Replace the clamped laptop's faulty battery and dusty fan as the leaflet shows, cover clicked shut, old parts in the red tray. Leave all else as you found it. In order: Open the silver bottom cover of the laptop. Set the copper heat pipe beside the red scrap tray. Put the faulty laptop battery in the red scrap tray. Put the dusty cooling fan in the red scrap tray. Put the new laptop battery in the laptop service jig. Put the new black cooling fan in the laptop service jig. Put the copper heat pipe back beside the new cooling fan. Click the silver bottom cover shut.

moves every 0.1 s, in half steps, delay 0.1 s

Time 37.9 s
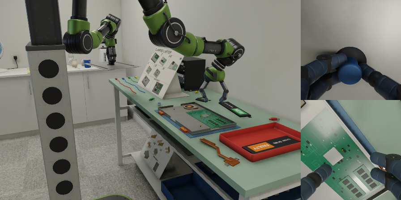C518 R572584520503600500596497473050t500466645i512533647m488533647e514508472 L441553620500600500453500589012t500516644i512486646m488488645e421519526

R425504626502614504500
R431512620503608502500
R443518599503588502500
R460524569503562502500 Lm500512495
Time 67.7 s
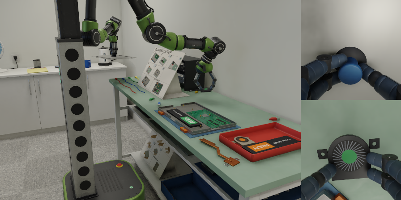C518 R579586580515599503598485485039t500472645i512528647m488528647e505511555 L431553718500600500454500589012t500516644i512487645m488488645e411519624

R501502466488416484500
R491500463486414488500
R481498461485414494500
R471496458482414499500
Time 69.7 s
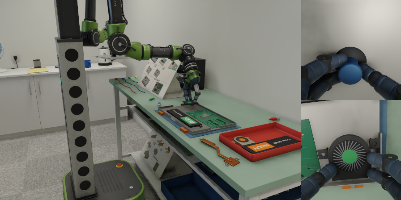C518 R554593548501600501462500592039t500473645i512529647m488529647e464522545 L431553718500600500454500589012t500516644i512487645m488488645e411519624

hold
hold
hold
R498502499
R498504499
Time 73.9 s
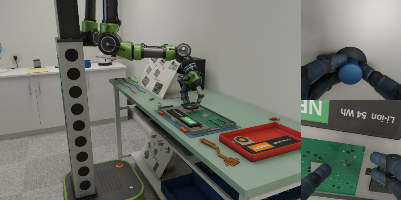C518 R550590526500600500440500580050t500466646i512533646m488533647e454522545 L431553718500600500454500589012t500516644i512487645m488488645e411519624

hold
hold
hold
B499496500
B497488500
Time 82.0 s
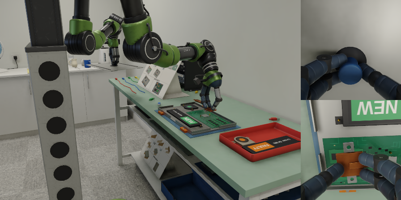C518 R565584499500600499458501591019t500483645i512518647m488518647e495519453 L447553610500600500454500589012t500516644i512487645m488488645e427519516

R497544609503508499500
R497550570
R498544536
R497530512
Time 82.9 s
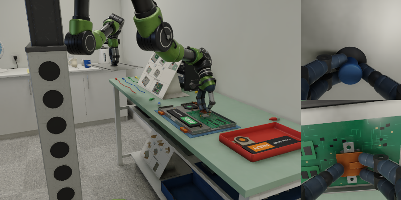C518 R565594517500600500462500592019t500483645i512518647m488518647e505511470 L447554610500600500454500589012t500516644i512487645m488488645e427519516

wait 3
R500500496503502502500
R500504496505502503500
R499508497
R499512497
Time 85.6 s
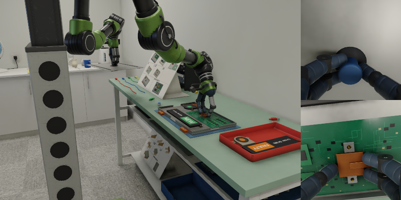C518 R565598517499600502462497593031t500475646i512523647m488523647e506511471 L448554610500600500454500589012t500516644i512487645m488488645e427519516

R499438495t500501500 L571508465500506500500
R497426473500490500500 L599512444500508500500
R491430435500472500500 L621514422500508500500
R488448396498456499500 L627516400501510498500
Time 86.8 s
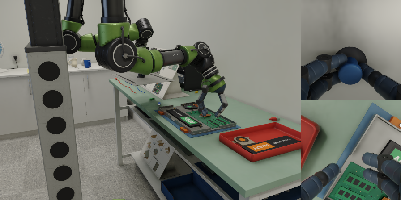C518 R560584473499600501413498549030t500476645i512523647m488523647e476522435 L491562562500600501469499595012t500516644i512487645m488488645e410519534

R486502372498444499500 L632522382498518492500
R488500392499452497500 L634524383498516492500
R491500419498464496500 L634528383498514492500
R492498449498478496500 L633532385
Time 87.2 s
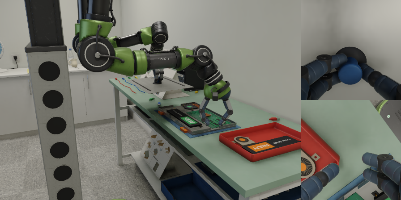C518 R558585453499600501402499521030t500476645i512523647m488523647e461520431 L512566544504600501478500597012t500516644i512487645m488488645e427522539

L634540388497504501500
L633550397498498503500
R498500496 L635562409499494509500
L624576426502492508500
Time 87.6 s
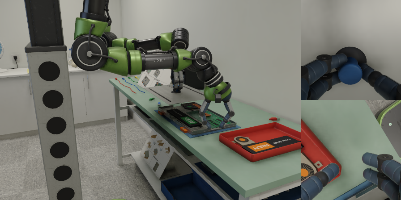C518 R558585448500600500401500514030t500476645i512523647m488523647e457520431 L534573526504600501480500598012t500516644i512487645m488488645e450521534

L603584446501492505500
L571582465
L538568482
L515546495
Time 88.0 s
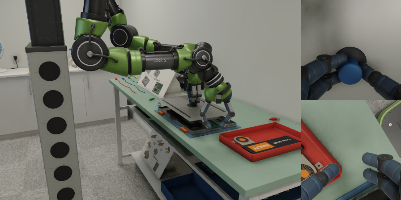C518 R558585448500600500401500514030t500476645i512523647m488523647e456520431 L550587517500600503476497597012t500516644i512487645m488488645e473513526

hold
hold
hold
hold
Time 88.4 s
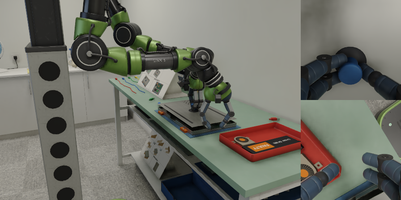C518 R558585448500600500401500514030t500476645i512523647m488523647e456520431 L551592517500600502476498597012t500516644i512487645m488488645e477511524

L497498501
hold
R496498502 L496498502
hold
L496498502
hold
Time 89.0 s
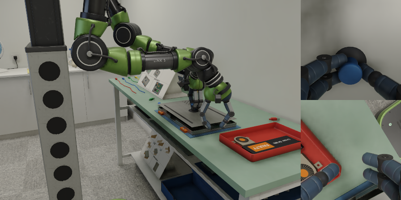C518 R558585448500600500401500514030t500476645i512523647m488523647e456520431 L551592517500600502476498597012t500516644i512487645m488488645e476511525

hold
L499504502
L500512500
L500518500
L500518500
L498512499
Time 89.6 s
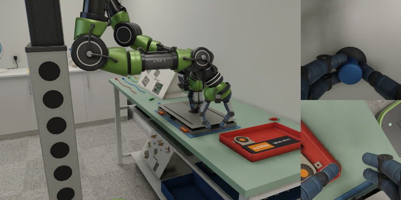C518 R558585448500600500401500514030t500476645i512523647m488523647e456520431 L551594517500600502476498597012t500516644i512487645m488488645e477511524

L497506501
L495502501
L492500502
L491500504
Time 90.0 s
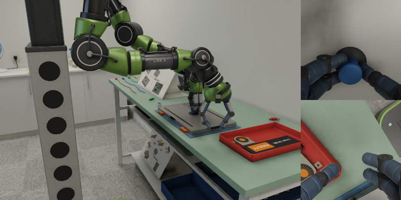C518 R558585448500600500401500514030t500476645i512523647m488523647e456520431 L551595517500600502476498597012t500516644i512487645m488488645e478510524

L491500504i500513495
L491500504502500501500
hold
L495504501
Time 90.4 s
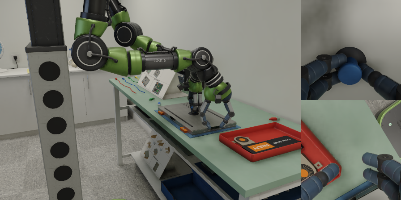C518 R558585448500600500401500514030t500476645i512523647m488523647e456520431 L551595517501600502476498597012t500516644i512486646m488488645e477511524

L497506501
L497514501
L497520501
L497524501
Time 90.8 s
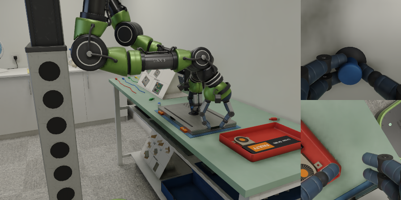C518 R558585448500600500401500514030t500476645i512523647m488523647e456519431 L551595517500600503476498597012t500516644i512486646m488488645e478510524

L496526502t500483492i500514495m500512495
L496526502t500481491i500515495m500513495
Lt500479490i500516494m500515494
L495524504t500475488i500519493m500517493
Lt500473486i500520492m500519492
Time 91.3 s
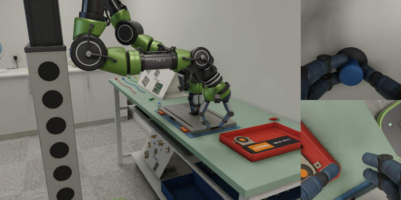C518 R557585448500600500401500514030t500476645i512523647m488523647e457520431 L551596517501600502476498597011t500516644i512488644m488490644e479509524

Lt500472485i500521491m500519491
hold
L495518504
L496508502
L496500502
L497494501
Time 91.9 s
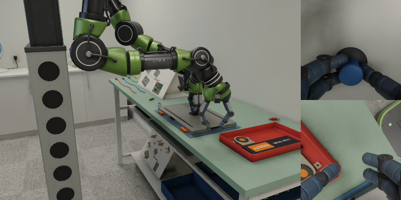C518 R557585448500600500401500514030t500476645i512523647m488523647e457520431 L551596517501600502476498597011t500516643i512487644m488490644e479510524

R499498502 L497490501
L497488501501500498500
hold
L497488501t500475487
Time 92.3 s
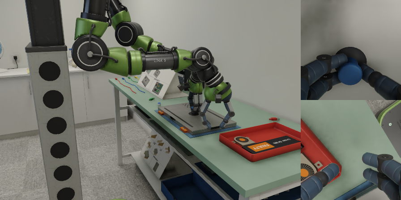C518 R558585448500600500401500514030t500476645i512523647m488523647e456520431 L551596517500600502476498597011t500516643i512487645m488489645e478510524

hold
Lt500477488i500520491m500518491
Lm500518492
Lt500478489i500519492m500517492
Rt500496500i500504500m500504500 L498490499t500483492i500514494m500513494
Rt500487500i500512500m500512500 L498494499t500494498i500505498m500505498
Rt500486500i500514500m500513500 L497496501t500501500i500499500m500499500
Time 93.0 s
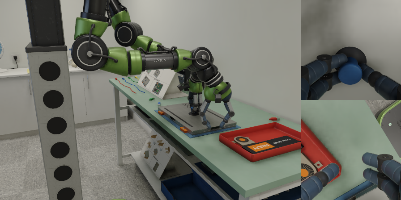C518 R558585448500600500401500514031t500476645i512523647m488523647e456520431 L551596517501600502476498597011t500516643i512487645m488489645e478511524

L497496501500500500500t500502500i500498500m500498500
Ri500505500 Lt500503500i500497500m500497500
L497492501t500503500i500496500m500496500
L497482501t500514500i500485500m500483500
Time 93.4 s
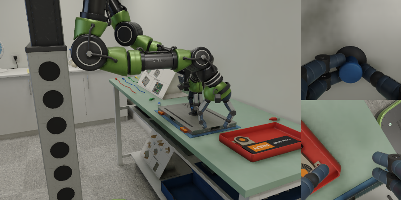C518 R557585448500600500401500514057t500462645i512536647m488536647e456519431 L551595517501600502476498597017t500519644i512484646m488486645e478510524

Rm500501500 L497458501t500522501i500478501m500476501
L496436502497500501500t500522501i500477501m500476501
L495412501t500513501
L496398502t500506500m500492500
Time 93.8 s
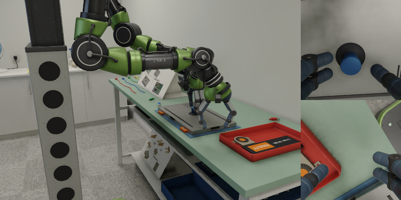C518 R558585448500600500401500514058t500462645i512536647m488536647e456520431 L551590517501600502476498597056t500538645i512465647m488466647e476511525

L503398499497502498500
L510410499498504496500t500501500m500498500
L513432498497504494500
L512454500499504495500
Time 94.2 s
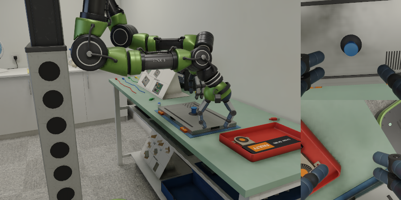C518 R558585448500600500401500514058t500462645i512536647m488537647e456520431 L552574517502600500476500597069t500544645i512458647m488458647e473513526

L507474500
hold
hold
hold
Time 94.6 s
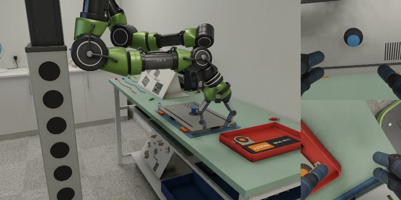C518 R558585448500600500401500514058t500462645i512536647m488537647e456520431 L554568516504600499478501598070t500544645i512458647m488457647e473513526

L497498501
hold
hold
hold
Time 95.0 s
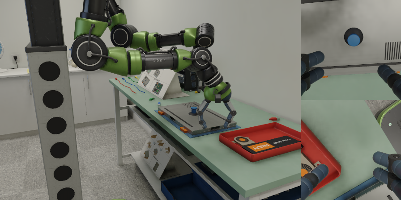C518 R558585448500600500401500514058t500462645i512536647m488537647e456520431 L554568516504600499478501598070t500544645i512458647m488457647e473513526

hold
hold
hold
hold
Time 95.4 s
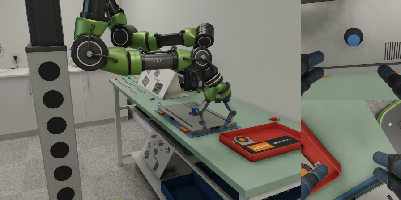C518 R558585448500600500401500514058t500462645i512536647m488537647e456520431 L554568516504600499478501598070t500544645i512458647m488457647e473513526

done
